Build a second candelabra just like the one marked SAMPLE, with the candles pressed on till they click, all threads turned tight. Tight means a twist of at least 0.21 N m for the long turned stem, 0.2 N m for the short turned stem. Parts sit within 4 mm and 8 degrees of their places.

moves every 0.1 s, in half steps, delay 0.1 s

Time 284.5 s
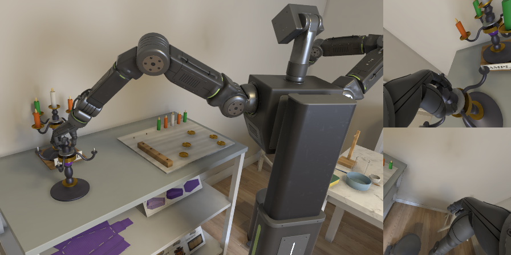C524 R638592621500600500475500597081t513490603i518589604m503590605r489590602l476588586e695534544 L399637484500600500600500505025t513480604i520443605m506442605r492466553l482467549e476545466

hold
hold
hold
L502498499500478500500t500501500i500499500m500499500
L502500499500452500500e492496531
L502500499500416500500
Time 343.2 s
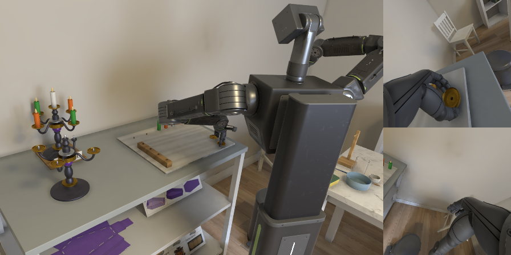C524 R638592621500600500475500597081t513490603i518589604m503590605r489590602l476588586e695534544 L553678598500600500474500404040t513488604i520436605m505436605r492466553l482467548e486616532

L479464486r500500498l500500498
L457450474500496500500e460462473
L425442455500494500500r500500498l500500498e437450443
L400440440501492498500e425442418
L383444429501490498500e421438396
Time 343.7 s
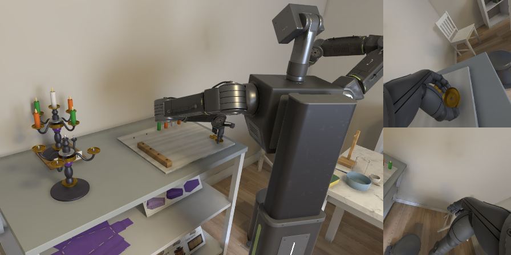C524 R638592621500600500475500597081t513490603i518589604m503590605r489590602l476588586e696534544 L548671595500600501475501403039t513488604i520436605m505437605r492466550l482467545e481612529

L375446425500490500500r500499498l500499499
L372448422500488500500
L370452421500488500500
L368454421500488500500
L368456421500486500500
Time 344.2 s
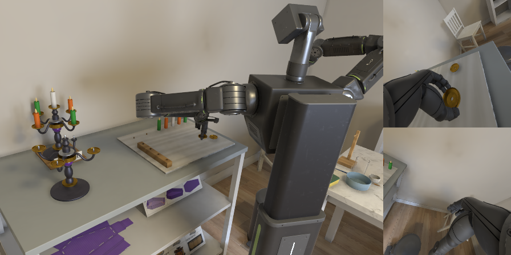C524 R638592621500600500475500597081t513490603i518589604m503590605r489590602l476588586e695534544 L524661581500600501482501402039t513488604i520436605m505437605r492465548l482466544e467599506

L368456421500486500500i500507499r500499499l500499499
L368458421500486500500
L368458421500486500500
L368460421500486500500
L368462421500486500500
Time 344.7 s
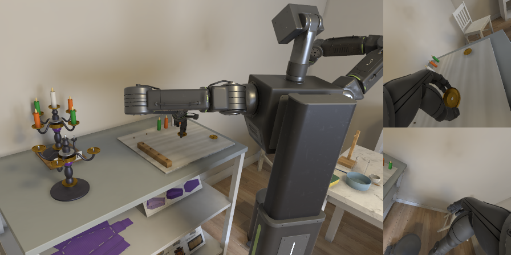C524 R638592621500600500475500597081t513490603i518589604m503590605r489590602l476588586e695534544 L498653566501600502491502400039t513488604i521436605m505437605r492464547l482465543e464585479

L370462421500486500500e533448395
L368462421499484502500
L368462421499484502500
L368464421500486500500
L368464421500486500500
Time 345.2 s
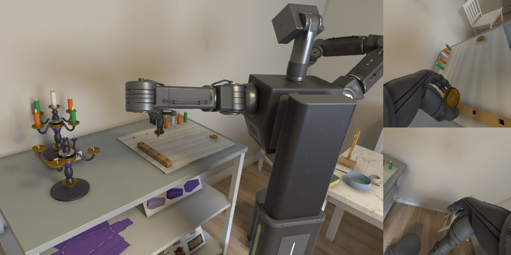C524 R638592621500600500475500597081t513490603i518589604m503590605r489590602l476588586e695534544 L472646551500600501501501400039t513488604i521436605m505437605r492464547l482465543e470575458

L368464421500486500500e531488448
L368464421500486500500e524502459
L370466421502486501500e520512466
L370466421502486501500e513516476
L371470419499488502500
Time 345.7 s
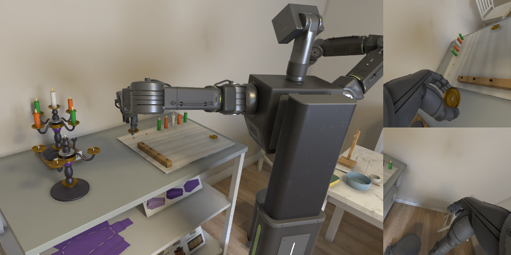C524 R638592621500600500475500597081t513490603i518589604m503590605r489590602l476588586e695534544 L446639536501600502510502401039t513488604i521436605m505437605r492464547l482465543e475572448

L369468419499488502500
L369470419499488502500
L368472421500488500500
L368474421499488502500
L372478422499490502500
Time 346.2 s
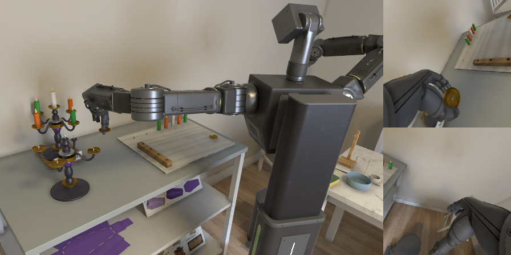C524 R638592621500600500475500597081t513490603i518589604m503590605r489590602l476588586e695534545 L422634523501600502518502402039t513488604i521436605m505437605r492464547l482465543e475576448

L386486430499490502500
L408494442
L440498463
hold
hold
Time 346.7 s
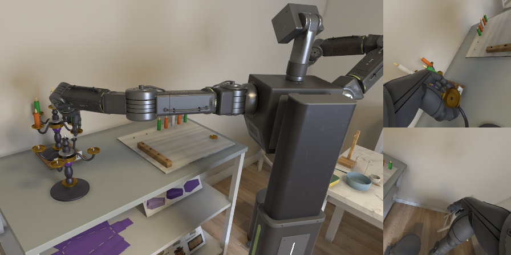C524 R638592621500600500475500597081t513490603i518589604m503590605r489590602l476588586e695534545 L398632508501600503524502403039t513488604i521436605m505437605r492464547l482465543e470580458

hold
hold
hold
hold
hold
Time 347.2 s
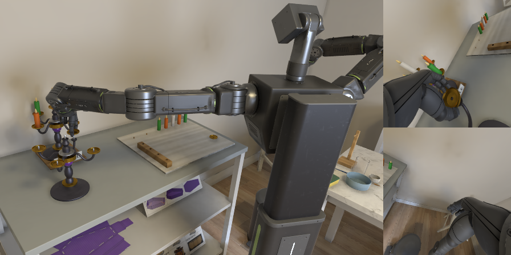C524 R638592621500600500475500597081t513490603i518589604m503590605r489590602l476588586e695534544 L397632508500600502524502403039t513488604i521436605m505437605r492464547l482465543e469580459

L504496499
hold
hold
hold
hold
L502504501501500502500
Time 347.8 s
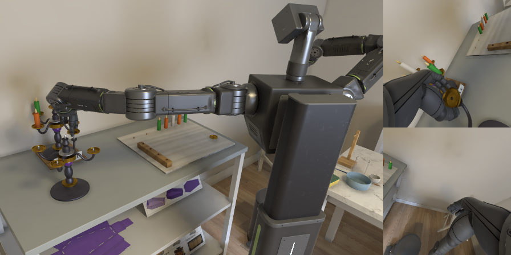C524 R638592621500600500475500597081t513490603i518589604m503590605r489590602l476588586e695534544 L397632508500600502524502403039t513488604i521436605m505437605r492464547l482465543e469580459

L502510501
L502514501
L504518499
L504524499499500502500
L502530499
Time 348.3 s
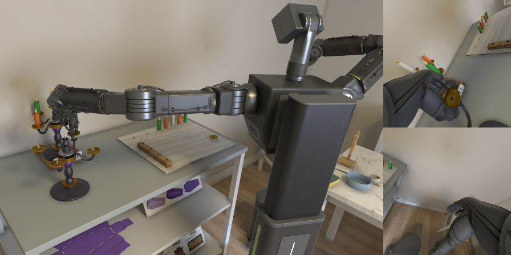C524 R638592621500600500475500597081t513490603i518589604m503590605r489590602l476588586e695534545 L397633508499600503524503403039t513488604i521436605m505437605r492464547l482465543e469580459

L502524499t502487499
hold
hold
hold
hold
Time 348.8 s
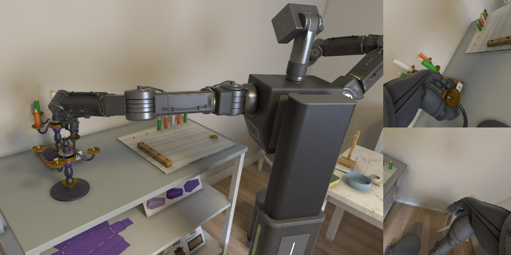C524 R638592621500600500475500597081t513490603i518589604m503590605r489590602l476588586e695534545 L397638508498600502524503403039t514488605i521436605m505437605r492464547l482465543e469581459

hold
L502500499t500490499i499505500m500505499
Lt500497500i500502500m500502500
Lt500501500i500499500m500499500
L502494499t500501500i500499500m500499500
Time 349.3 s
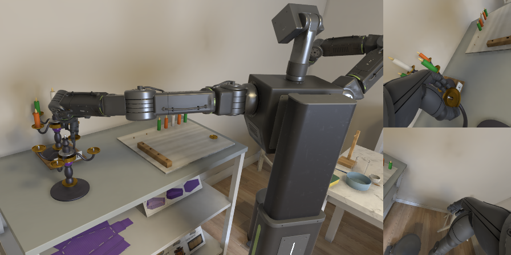C524 R638592621500600500475500597081t513490603i518589604m503590605r489590602l476588586e695534545 L397638508498600502524503403041t514489605i521436606m505436606r492464547l482465543e469581459

L502482499t500502500i500498500m500498500
L504468499t501500500i500499500m500499500
L520462512t500503500i500497500m500497500
L539464525t500506500i500493500m500492500r500502502l500501501
L571478550t499505500r500502505l500502504
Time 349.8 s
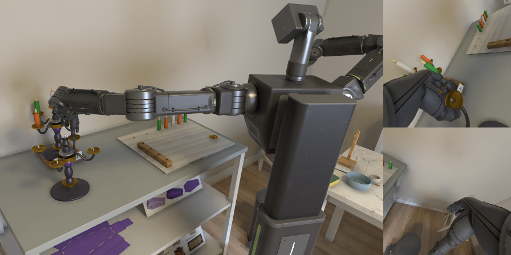C524 R638592621500600500475500597081t513490603i518589604m503590605r489590602l476588586e695534545 L398634509498600502524502403046t514492605i521433606m505433606r492464547l482465543e469580458

L598494568i499495500l500501503
L616510583t499500500
L627520588r500500502l500500501
L631528591r500500502l500500501
L631532591501500498500l500500501
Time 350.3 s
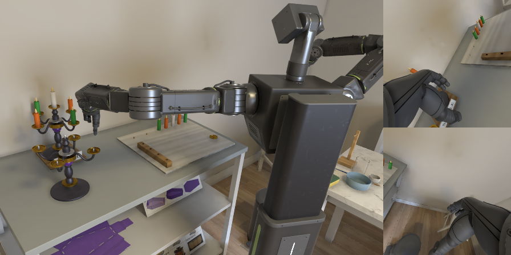C524 R638592621500600500475500597081t513490603i518589604m503590605r489590602l476588586e695534545 L417635523498600501525502403056t513495605i520426606m505427606r492466553l482467546e474576450

L631534591r500500502l500500501
L628536593r500500502l501501503
L628536593e483492533
L629538591e476508541
L629538591
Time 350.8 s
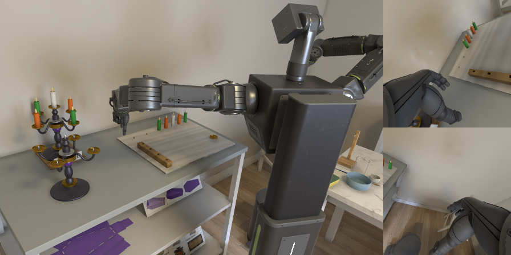C524 R638592621500600500475500597081t513490603i518589604m503590605r489590602l476588586e695534545 L441642541498600501525501403056t513495605i520426606m505427606r492466555l482468550e473571453

L627536590
L627538590
L625538590501498498500
L625538590
L625538590
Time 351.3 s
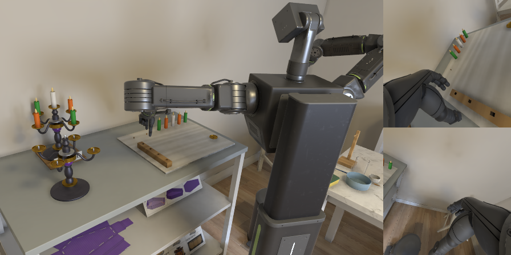C524 R638592621500600500475500597081t513490603i518589604m503590605r489590602l476588586e695534545 L466650558499600501525501403056t513495605i520426606m505427606r492466555l482468550e467577464

L625538590
L625538590
L625538590
L627538590
L627538590
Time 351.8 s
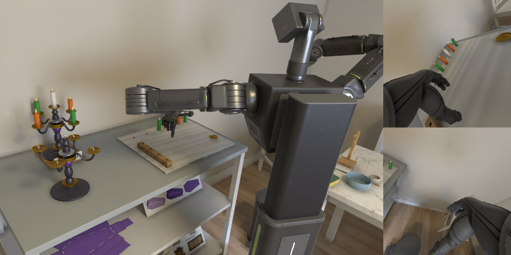C524 R638592621500600500475500597081t513490603i518589604m503590605r489590602l476588586e695534545 L490658576499600500525501403056t513495605i520426606m505427606r492466555l482468550e463588486

L627538590
L625538590
L625536588500500500500e558566636
L625536588e570560633
L625534590e579552629
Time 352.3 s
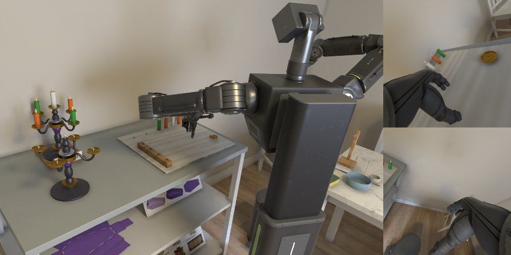C524 R638592621500600500475500597081t513490603i518589604m503590605r489590602l476588586e695534544 L511665592499600500525500403056t513495605i520426606m505427606r492466555l482468550e470603513

L627532590e591548622
L625530588e598544612
L615526581e598536597
L600520568e591528578
L566512547
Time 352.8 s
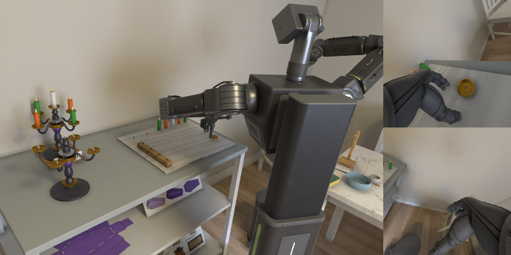C524 R638592621500600500475500597081t513490603i518589604m503590605r489590602l476588586e695534544 L538672611499600500525500403056t513495605i520426606m505427606r492466555l482468550e487612536

L535506524501500498500
hold
hold
hold
hold
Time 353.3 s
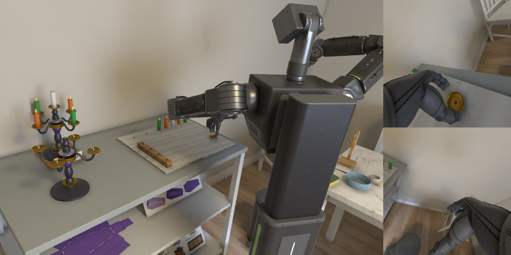C524 R638592621500600500475500597081t513490603i518589604m503590605r489590602l476588586e696534544 L544673616500600500525500403056t513495605i520426606m505427606r492466555l482468550e495615542

hold
hold
L497498497
hold
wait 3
L498512493
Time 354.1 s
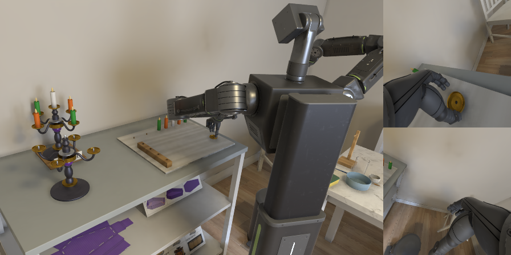C524 R638592621500600500475500597081t513490603i518589604m503590605r489590602l476588586e696534544 L544673616500600500525500403056t513495605i520426606m505427606r492466555l482468550e495615542

L496524491
L496528491
L498522493t500499500i500502500m500503500
L499514496t500497500i500504500m500505500
L499510498m500505500
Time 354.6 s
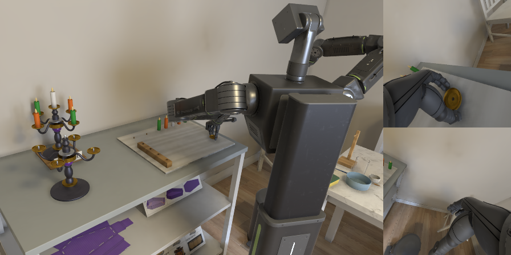C524 R638592621500600500475500597081t513490603i518589604m503590605r489590602l476588586e696534544 L544677615500600500525500403056t513495605i520427606m505427606r492466555l482468550e495616541

Lt500497500i500504500m500505500
Lt500497500i500504500m500505500
Lt500497500i500504500m500505500
Lt500497500i500505500m500505500
Lt500496500i500505500m500505500
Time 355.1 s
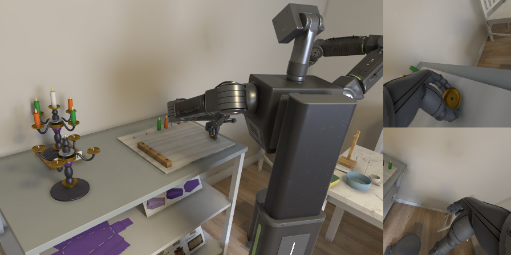C524 R638592621500600500475500597081t513490603i518589604m503590605r489590602l476588586e696534544 L544678615500600500525500403045t513491605i520433606m505434606r492466555l482468550e495617541

Li500506500m500505500
Lt500499500i500501500m500501500
Lt500494499i500502499m500502499r500500499
L501500496500500500500t500488499i500504499m500504499r500500497l500500498
Lt501486498i500506499m500505498l501500498
L501492498t501488498
L497482497t501487498i499508499m500507498r500500498l501500498
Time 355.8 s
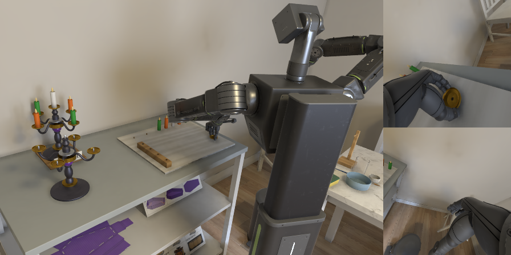C524 R638592621500600500475500597081t513490603i518589604m503590605r489590602l476588586e695534544 L544678615500600500525500403040t512489605i520436605m505437605r492466553l482467548e495617541

L483464485t501491499i499506499m500505499r500500498
L465450468r500500498l500500498
L439442442r500500498l500500498e430462454
L417438424t501490499m500505499r500500498
L402438409500498500500t501489499i499506499m500505499r500500498l500499498
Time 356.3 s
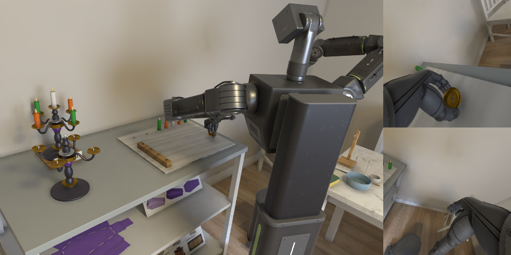C524 R638592621500600500475500597081t513490603i518589604m503590605r489590602l476588586e696534544 L541673613500600500525500403039t513489604i520437605m505438605r492467551l483467546e490614538

L396440403t501487499i499507499m500505499
L394444401t501487498i499508499r499499499
L394446401l500499499
L393450398r500499499
L393450398r500499499
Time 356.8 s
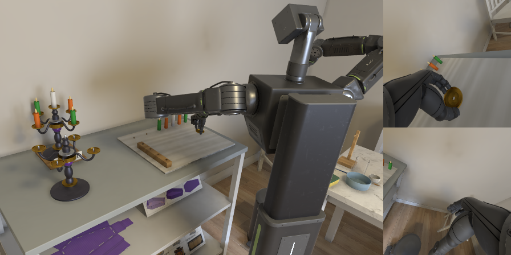C524 R638592621500600500475500597081t513490603i518589604m503590605r489590602l476588586e696534544 L520660594500600501526501403038t513488604i520436605m505439605r492466548l482466544e472604518

L391452398
L393452398
L391454398
L393454398500498500500
L393454398
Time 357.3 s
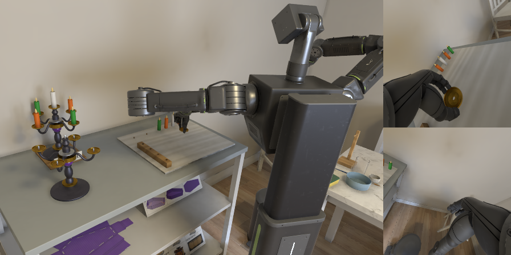C524 R638592621500600500475500597081t513490603i518589604m503590605r489590602l476588586e695534544 L499651575500600501526501403038t513488604i520436605m505439605r492465548l482466543e463591490

L393454398
L392454400e536430367
L392456400
L392456400500498500500
L393458398
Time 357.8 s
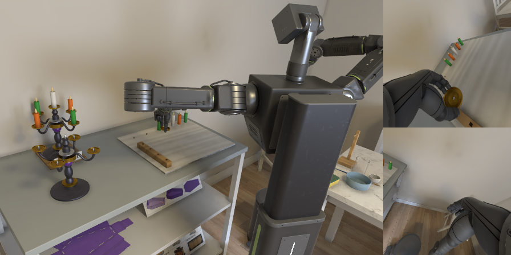C524 R638592621500600500475500597081t513490603i518589604m503590605r489590602l476588586e695534544 L478643556500600501527501404038t513488604i520436605m505439605r492465548l482466543e468576463

L393458398
L390458400499498502500e555452428
L390458400e550470439
L391458398
L393460398
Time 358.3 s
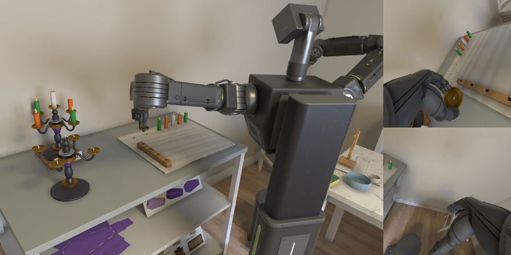C524 R638592621500600500475500597081t513490603i518589604m503590605r489590602l476588586e695534544 L456635536500600500528500404038t513488604i520436605m505439605r492465548l482466543e478565446

L393460398
L395460399500500500500
L395460399
L393462398
L393464398
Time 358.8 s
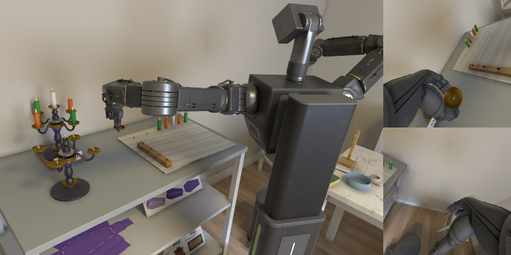C524 R638592621500600500475500597081t513490603i518589604m503590605r489590602l476588586e695534545 L435628517500600500529500404038t513488604i520436605m505439605r492465548l482466543e484568437

L393466398
L393466398
L393468398499498502500
L394470401
L406480410
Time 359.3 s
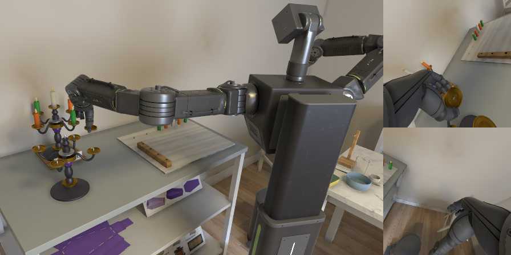C524 R638592621500600500475500597081t513490603i518589604m503590605r489590602l476588586e695534545 L413621497500600501529501404038t513488604i520436605m505439605r492465548l482466543e482573439

L425488426
L451496452
hold
hold
hold
